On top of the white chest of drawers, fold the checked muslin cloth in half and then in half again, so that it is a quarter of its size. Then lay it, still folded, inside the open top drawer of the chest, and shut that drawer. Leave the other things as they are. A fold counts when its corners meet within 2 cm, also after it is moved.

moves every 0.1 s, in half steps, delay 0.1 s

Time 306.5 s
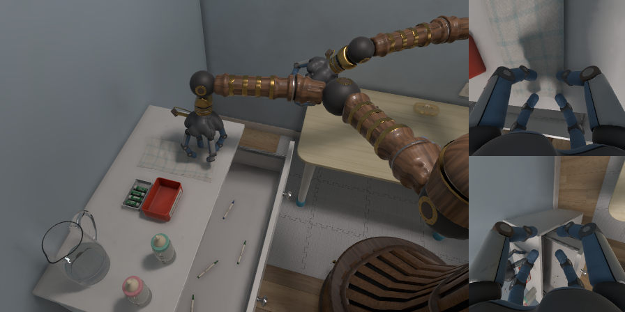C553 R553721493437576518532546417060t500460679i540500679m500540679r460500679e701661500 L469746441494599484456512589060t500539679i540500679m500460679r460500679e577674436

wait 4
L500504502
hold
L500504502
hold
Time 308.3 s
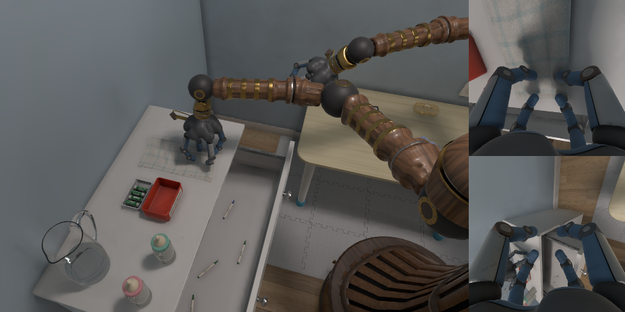C553 R553721493437576518532546417060t500460679i540500679m500540679r460500679e701661500 L468747439495599484456512589060t500539679i540500679m500460679r460500679e576675435

hold
hold
L500506502504500499500
L498510500511500496500
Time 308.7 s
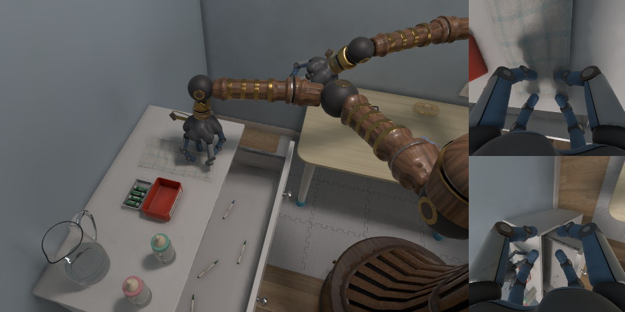C553 R553721493437576518532546417060t500460679i540500679m500540679r460500679e701661500 L468747439495599485456512589060t500539679i540500679m500460679r460500679e576675435

L498510498515500494500
L498510498517500494500t500501500
L500510500513500496500e478486497
L500508502508500497500
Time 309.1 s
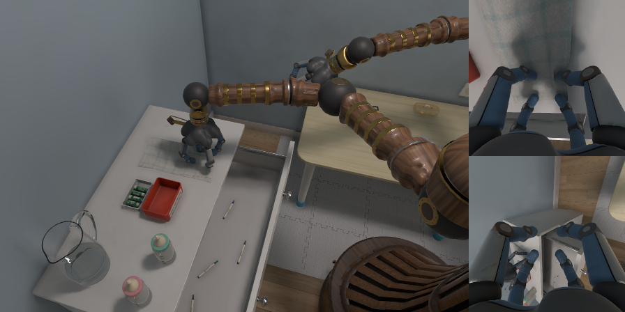C553 R553721493437576518532546418060t500460679i540500679m500540679r460500679e701661500 L468748438498600495456504590059t500539679i540500679m500460679r460500679e574673435

hold
hold
L502506502500500500500
Lt500501501
